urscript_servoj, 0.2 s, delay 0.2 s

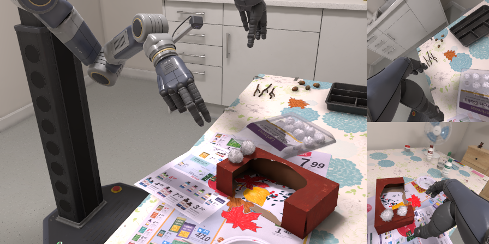R joints -64 37 68 110 129 67 -136, 536 -225 934, 46 8 -89, 49 -85 18, 80, tips 15 -1 125, 24 95 126, 6 94 125, -10 40 66, -22 39 59. L joints -2 113 -121 57 103 -103 141, 561 89 1021, 7 -6 -100, 3 -100 6, 96, tips 15 12 123, 21 -106 124, 4 -106 125, -13 -107 122, -28 -104 102. Torso joints 555. Camera 851 -912 1297, -41 79 -45, 89 45 -3
servoj([-1.1127, 0.6529, 1.1945, 1.9275, 2.2531, 1.1660, -2.3736]) # right
rq_move(42) # right
set_thumb([0.015, -0.001, 0.125]) # right
set_index([0.024, 0.095, 0.126]) # right
set_middle([0.006, 0.094, 0.125]) # right
set_ring([-0.010, 0.040, 0.066]) # right
set_little([-0.022, 0.039, 0.059]) # right
servoj([-0.0286, 1.9701, -2.1050, 0.9969, 1.7915, -1.8052, 2.4673]) # left
rq_move(0) # left
set_thumb([0.015, 0.012, 0.123]) # left
set_index([0.021, -0.106, 0.124]) # left
set_middle([0.004, -0.106, 0.125]) # left
set_ring([-0.013, -0.107, 0.122]) # left
set_little([-0.028, -0.104, 0.102]) # left
set_torso([0.555])

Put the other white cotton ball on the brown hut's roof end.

servoj([-1.1183, 0.6508, 1.1950, 1.9437, 2.2543, 1.1802, -2.3822]) # right
set_thumb([0.015, -0.001, 0.124]) # right
set_little([-0.021, 0.039, 0.060]) # right
